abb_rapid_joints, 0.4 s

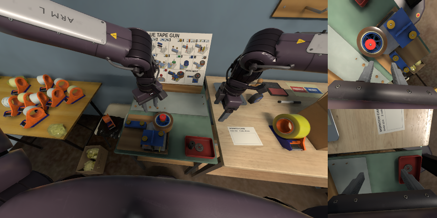R joints 133 43 -129 112 -72 25 63, 453 -218 1032, 0 0 -100, -100 0 0, 90. L joints 140 21 -132 115 -53 33 -141, 434 98 1040, 0 0 -100, -67 74 0, 42. Torso joints 734. Base. Head 6 53. Camera 129 5 1437, 60 6 -80, 10 -100 0
T_ROB_R: MoveAbsJ [133.0,42.7,-129.0,112.1,-71.8,25.2,62.7], vmax, fine, tool0;
T_ROB_R: g_MoveTo 89.9;
T_ROB_L: MoveAbsJ [139.9,21.3,-132.0,114.5,-52.7,33.4,-140.7], vmax, fine, tool0;
T_ROB_L: g_MoveTo 41.9;
Set_torso [734.1];
Set_base [0.0,0.0,0.0];
Set_head [5.7,52.6];

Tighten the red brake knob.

T_ROB_R: MoveAbsJ [132.9,42.9,-129.1,112.2,-71.7,25.0,62.7], vmax, fine, tool0;
T_ROB_L: MoveAbsJ [135.4,41.8,-128.5,117.1,-70.4,25.9,-111.6], vmax, fine, tool0;
T_ROB_L: g_MoveTo 89.1;
Set_torso [735.4];
Set_head [5.8,52.6];
